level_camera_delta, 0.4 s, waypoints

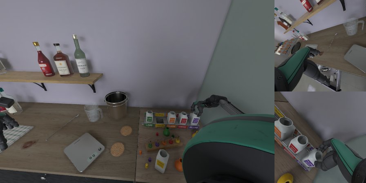R 456 512 580, 6 100 2, -16 -1 99, 35, tips 16 20 124, 24 70 125, 6 70 125, -10 43 56, -22 42 51. L -500 334 251, 0 100 0, 58 0 -81, 96, tips 15 12 123, 21 -106 124, 4 -106 125, -13 -107 122, -28 -104 102. Base. Head -36 29. Camera 656, 0 49 87, 100 0 0

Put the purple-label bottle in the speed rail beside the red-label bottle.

R500508500500500500503t500498500i500501500m500502500r500500500l500500500 L500500500 B500500500
